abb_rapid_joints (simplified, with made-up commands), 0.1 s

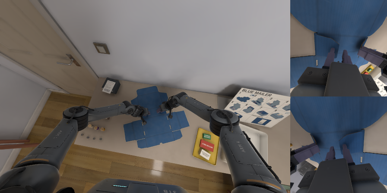R joints 54 18 -107 50 -40 16 106, 449 -101 916, -14 42 -90, 28 -85 -44, 28. L joints 46 19 -100 69 -27 -15 142, 414 5 916, 13 -41 -90, 28 -86 43, 27. Torso joints 733. Base. Head 5 69. Camera 216 5 1840, 36 3 -93, 9 -100 0
T_ROB_R: MoveAbsJ [54.3,17.7,-107.0,49.8,-40.2,16.0,106.2], v10, fine, tool0;
T_ROB_R: g_MoveTo 27.6;
T_ROB_L: MoveAbsJ [45.6,19.5,-99.6,69.5,-27.0,-15.3,141.8], v10, fine, tool0;
T_ROB_L: g_MoveTo 27.5;
Set_torso [732.5];
Set_base [0.0,0.0,0.0];
Set_head [5.1,68.7];

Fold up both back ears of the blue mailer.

T_ROB_R: MoveAbsJ [52.5,14.8,-107.8,44.5,-38.6,18.2,105.0], v300, fine, tool0;
T_ROB_R: g_MoveTo 27.7;
T_ROB_L: MoveAbsJ [44.2,17.0,-100.0,64.5,-24.7,-13.0,140.4], v200, fine, tool0;
Set_base [-0.1,0.1,0.0];
Set_head [5.3,68.7];
